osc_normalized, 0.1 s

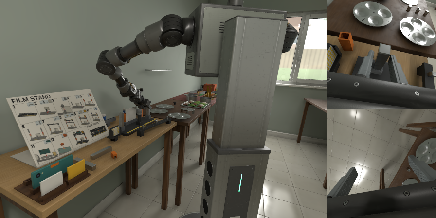R 544 -250 369, 0 0 -100, 0 100 0, 110. L 594 327 104, 71 -45 -55, -54 -84 0, 32. Camera -754 396 417, 96 -14 -23, -13 -99 4

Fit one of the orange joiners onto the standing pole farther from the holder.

[0.000, 0.000, 0.000, 0.000, 0.000, 0.000, -1.00, 0.002, 0.001, 0.017, 0.000, 0.000, 0.000, 0.42]
